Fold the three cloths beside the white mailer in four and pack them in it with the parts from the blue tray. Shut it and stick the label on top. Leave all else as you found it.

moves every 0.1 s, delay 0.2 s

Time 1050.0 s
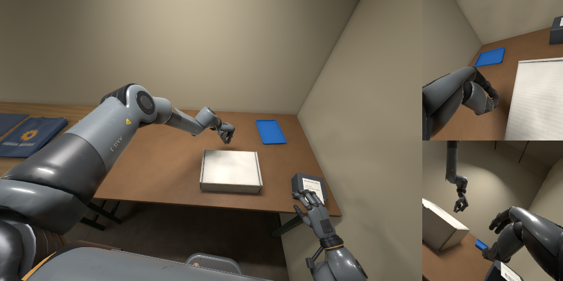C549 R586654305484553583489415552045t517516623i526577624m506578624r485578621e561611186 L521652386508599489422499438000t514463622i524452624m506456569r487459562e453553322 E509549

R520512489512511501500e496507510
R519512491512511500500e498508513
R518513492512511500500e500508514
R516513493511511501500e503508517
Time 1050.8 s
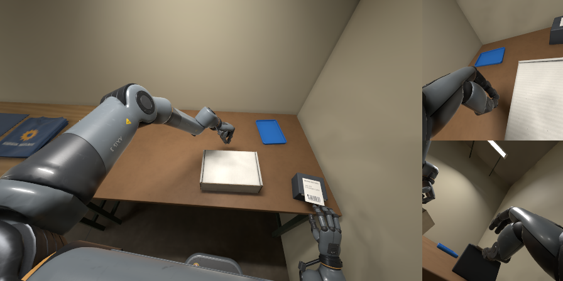C549 R604663297513520597503402519045t517516623i526577624m506578624r485578621e562618199 L521652386508599489422500438000t514462622i524452624m506456569r487459562e453553322 E509549

R508510504506506499500
R503505503503503499500
hold
R500500500
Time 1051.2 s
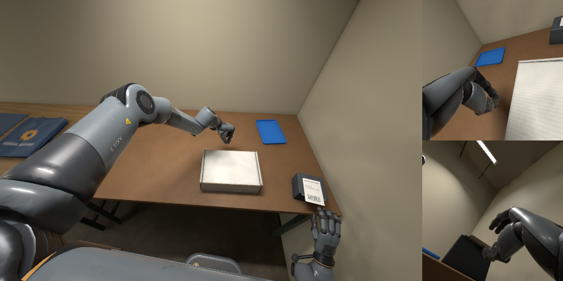C549 R608667298524507597502400506045t517516623i526577624m506578624r485578621e564621210 L521652386508599488422499438000t514462622i524452624m506456569r487459562e453552322 E509549

hold
Rt500503500i500498500m500498500r500497500
R500500502t500505500i500496500m500492500r500495500
R501500504i500496500m500490500r500495500
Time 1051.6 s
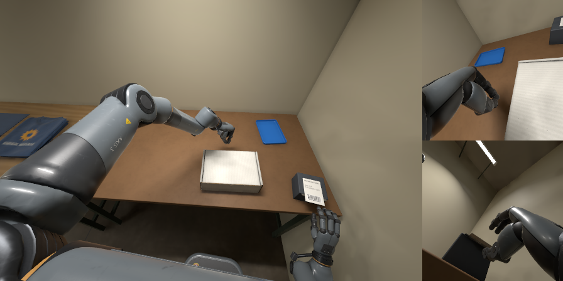C549 R609667299525507597502400506044t517516623i526577624m506578624r485577621e565621210 L521652386508599489422499438000t514462622i524452624m506456569r487459562e453552322 E509549

R501499506t500504500i500496500m500496500r500495500
R501499506501500500500t500504500i500496500m500497500r500495500 Li500498500
R501500506i500496500 Li500498500
R501500506t500504500i500497500
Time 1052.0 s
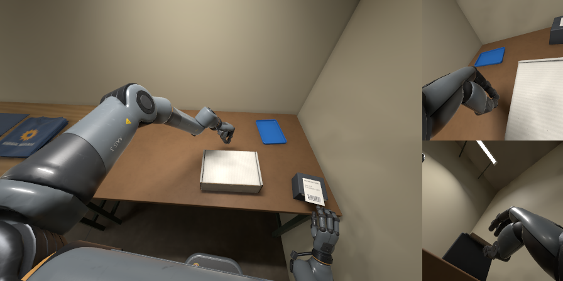C549 R609667300525506597502400506033t517521623i526572624m506570624r485572621e565622212 L521652386508599488422499438000t514462622i524452624m506456569r487459562e453552322 E509549

R501500505i500499500r500499500
R501500505t500499500i500501500
R500500506t500502500i500499500
R500499506501500499500t500507499i500496500m500498500
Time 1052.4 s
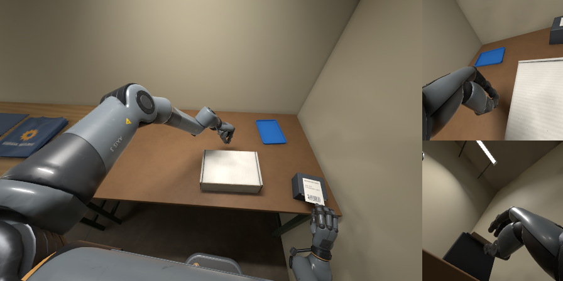C549 R610667303525506597502400505027t517525623i526569624m506568624r485569621e566622214 L521652386508599488422499438000t514462622i524453624m506456569r487459562e453552322 E509549

R501500506t500501500i500501500m500501500
R501500505i500500501m500500501
R501500506i500501500m500501500
R501500506
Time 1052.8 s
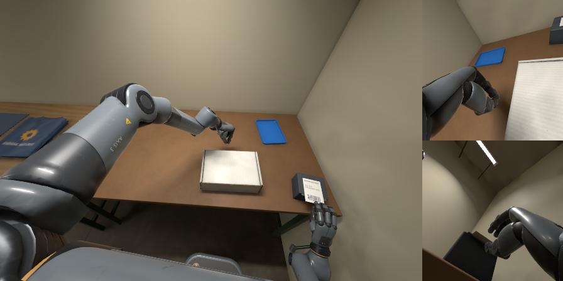C549 R610667305525505597501400504024t517528623i525568624m506568624r485568621e566622216 L521652386508599488422499438000t514462622i524453624m506456569r487459562e453552322 E509549

R501499505
R501500505
R501500506501500500500
R501500506
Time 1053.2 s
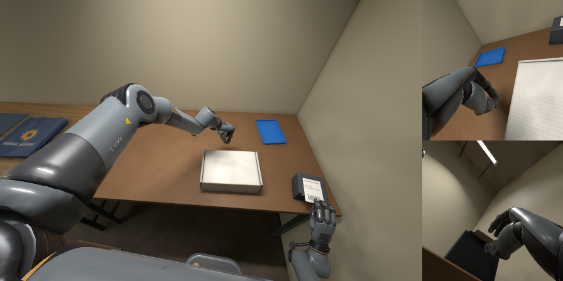C549 R610667308525505597501400505026t517526623i525568624m506568624r485568621e567623218 L521652386508599488422499438000t514462622i524453624m506456569r487459562e453552322 E509549

R500500505
R500500503
hold
hold
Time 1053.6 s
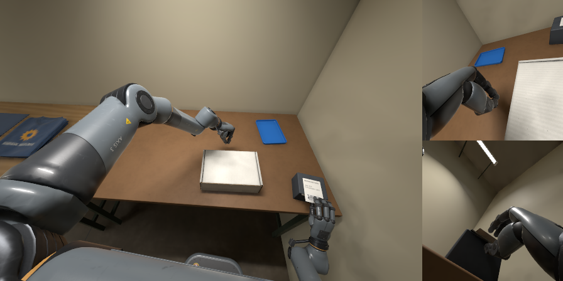C549 R611667310525504597501400504026t517526623i525568624m506568624r485568621e567623221 L521652386508599488422499438000t514462622i524453624m506456569r487459562e453552322 E509549

Rt500502500i500499500m500499500r500498500
Rt500505500i500496500m500496500r500495500
Rr500495500
Rt500504500i500496500m500496500r500495500
